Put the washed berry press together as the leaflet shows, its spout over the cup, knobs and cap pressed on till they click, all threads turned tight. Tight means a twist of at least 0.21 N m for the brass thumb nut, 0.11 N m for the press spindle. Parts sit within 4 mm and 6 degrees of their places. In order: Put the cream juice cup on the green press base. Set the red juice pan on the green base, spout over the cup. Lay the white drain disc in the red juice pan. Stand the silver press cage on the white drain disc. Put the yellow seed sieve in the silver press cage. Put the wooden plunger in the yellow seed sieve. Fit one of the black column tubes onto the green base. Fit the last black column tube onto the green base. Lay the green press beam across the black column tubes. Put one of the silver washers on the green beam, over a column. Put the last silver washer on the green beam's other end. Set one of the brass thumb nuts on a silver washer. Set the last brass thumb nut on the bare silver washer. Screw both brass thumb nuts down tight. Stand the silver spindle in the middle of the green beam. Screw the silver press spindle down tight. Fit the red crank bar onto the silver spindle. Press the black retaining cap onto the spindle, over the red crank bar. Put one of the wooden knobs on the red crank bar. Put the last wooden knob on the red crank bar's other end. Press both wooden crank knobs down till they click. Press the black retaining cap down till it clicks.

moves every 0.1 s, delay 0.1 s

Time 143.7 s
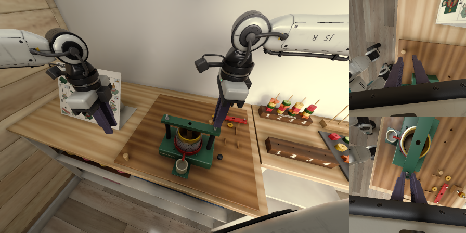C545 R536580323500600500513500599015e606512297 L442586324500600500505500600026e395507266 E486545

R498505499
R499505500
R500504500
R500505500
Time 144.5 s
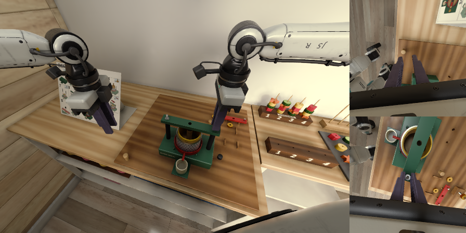C545 R535584323500600500513500599015e605513297 L442586324500600500505500600026e395507266 E486545

R499505500
R499505500
R500505500
R500504500
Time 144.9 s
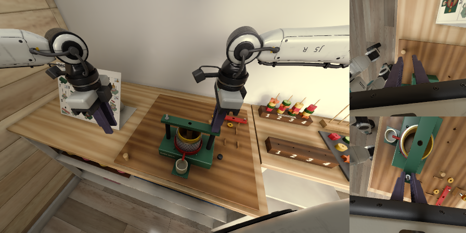C545 R535587323500600500513500599015e605513298 L442586324500600500505500600026e395507266 E486545

hold
hold
R500501500500500500511
hold
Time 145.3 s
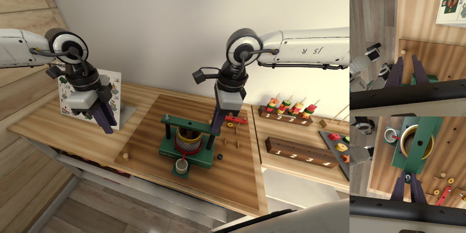C545 R535587323500600500513500599015e605513298 L442586324500600500505500600026e395507266 E486545

hold
hold
hold
hold
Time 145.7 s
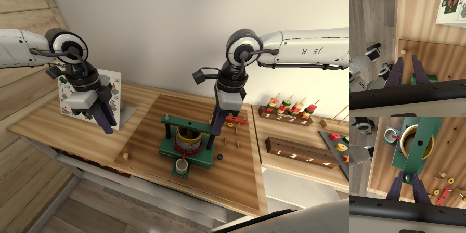C545 R535587323500600500513500599026e605513298 L442586324500600500505500600026e395507266 E486545

R500499501
R500494501
R501486503500500500520
R502476507
R504469511
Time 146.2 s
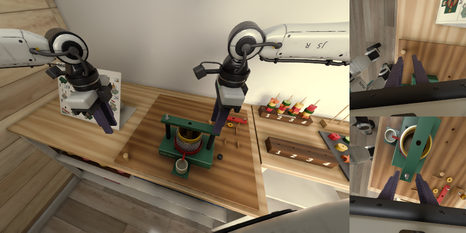C545 R536581325500600500513500599046e605512297 L442586324500600500505500600026e395507266 E486545

R506473516500502500500
R509483522500504500500
R512501530500506500500e497500502
R514518536500508500500e496505505
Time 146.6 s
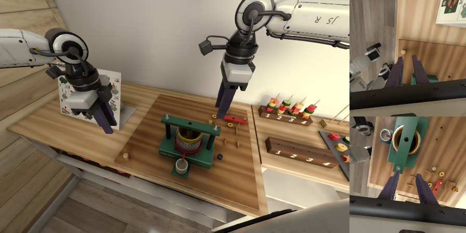C545 R540574335500600500519500598046e605510297 L442586324500600500505500600026e395507267 E486545

R514528538500509500500
R514532537501509500500
R514535535501509500500
R513536534501510500500
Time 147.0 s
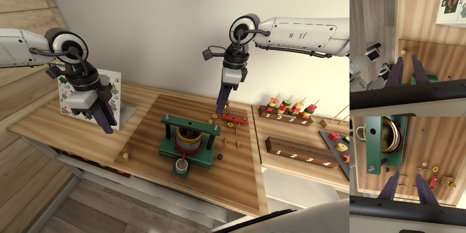C545 R546587351500600499533501595046e602515301 L442586324500600500505500600026e395507266 E486545

R513537533501510500500
R513537533501509500500
R512537533501509500500
R512537533501509500500
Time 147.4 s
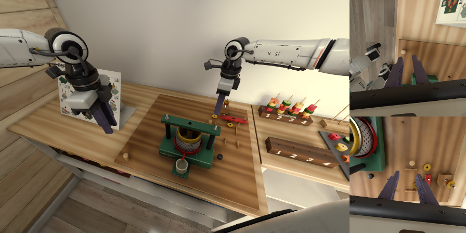C545 R551602364500600499545501590046e598521305 L442586324500600500505500600026e395507266 E486545

R511536532501509500500
R510535530501509500500
R508530524501507500500
R506525517501506500500
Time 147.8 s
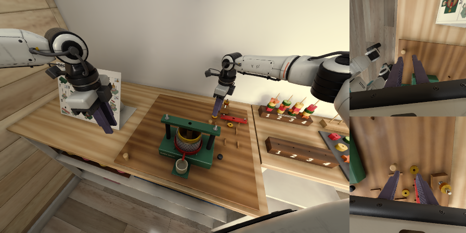C545 R557617377500600499556501583046e588531311 L442586324500600500505500600026e395507266 E486545

R503518510501504500500
R502512505501502500500
hold
R500501501
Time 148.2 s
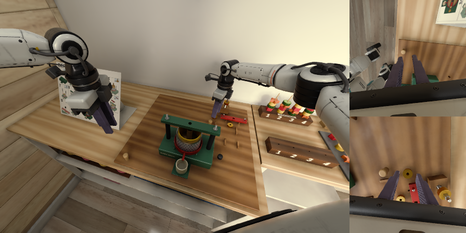C545 R558624381500600500560500580046e583537313 L442586324500600500505500600026e395507266 E486545

hold
hold
R500504500
R500507500
R499511500
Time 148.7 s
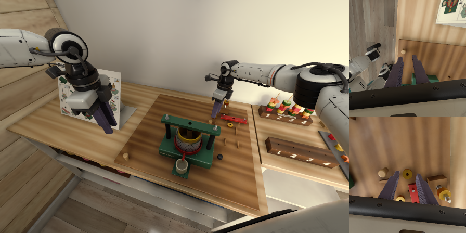C545 R558625381500600500560500580046e582538313 L442586324500600500505500600026e395507266 E486545

R499514500
R500512500
R500507500
hold
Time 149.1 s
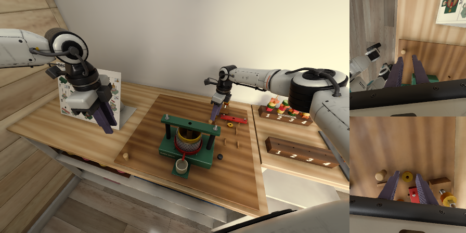C545 R558630381500600500561500580046e581540313 L443586324500600500505500600026e395507266 E486545

hold
R500500500500500500471
hold
hold
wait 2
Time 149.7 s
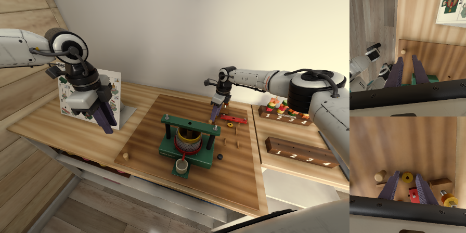C545 R558631381500600500560500580033e581541313 L442586324500600500505500600026e395507266 E486545

hold
hold
hold
R499494499
R496486498
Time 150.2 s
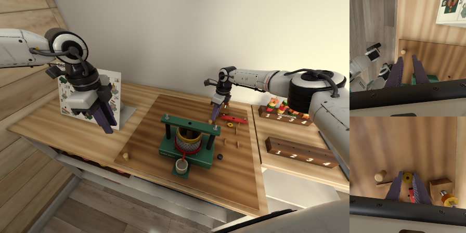C545 R558631381500600500560500580027e581540313 L442586324500600500505500600026e395507266 E486545

R490475493e507480499
R482467488
R476463483
R472464480
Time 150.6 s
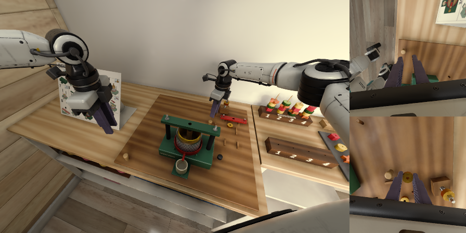C545 R552619377500600501560500580027e585531312 L442587324500600500505500600026e395507267 E486545

R470465479
R468466479
R467466478
R467466478
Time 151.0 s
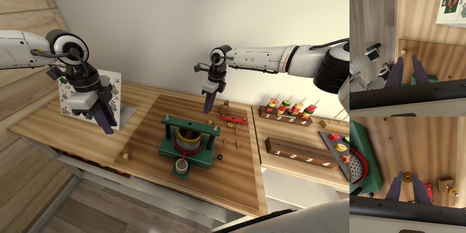C545 R538604368500600500561500580027e585522311 L442587324500600500505500600026e395507267 E486545

R467467478
R467469477e487480499
R466470477
R465471476
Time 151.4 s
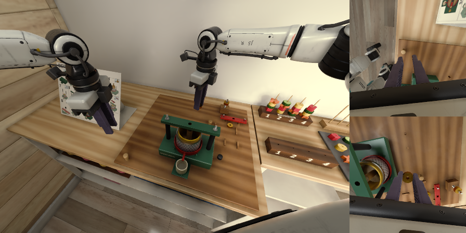C545 R523589358500600500561500580027e580513310 L442586324500600500505500600026e395507266 E486545

R463474475
R462479475
R461486474500500500500
R462493475
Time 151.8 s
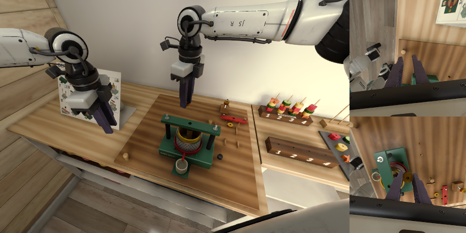C545 R506578347500600500561500580027e571507311 L442586324500600500505500600026e395507266 E486545

R467499478
R475502483
R484505489
R491505494
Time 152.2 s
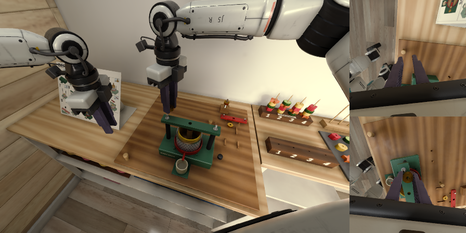C545 R493577338500600500561500580027e563506311 L443586324500600500505500600026e396507266 E486545

R496503498
hold
R500500500
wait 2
R501502501
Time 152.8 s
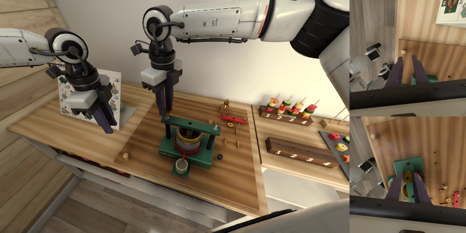C545 R491579337500600500561500580027e562506311 L443586324500600500505500600026e395507266 E486545

R502504501
R501505501e500499500
R501505501
R500505500
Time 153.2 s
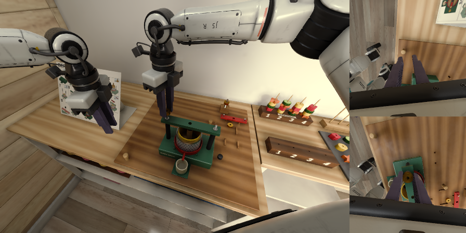C545 R492581337500600500561500580027e562507312 L442586324500600500505500600026e395507266 E486545

R500505500
R500505500
R500505500
R500505500
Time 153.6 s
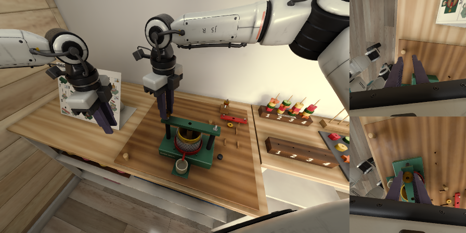C545 R492583337500600500560500580027e562508312 L442586324500600500505500600026e395507266 E486545

R500505500
hold
hold
R499501500500500500512
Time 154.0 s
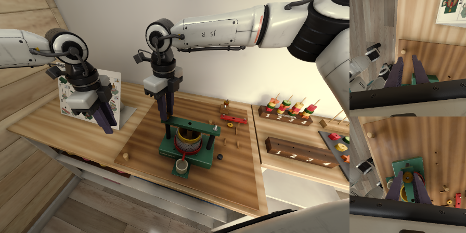C545 R492585337500600500561500580027e562508312 L442586324500600500505500600026e395507267 E486545

hold
hold
hold
R500500500
hold
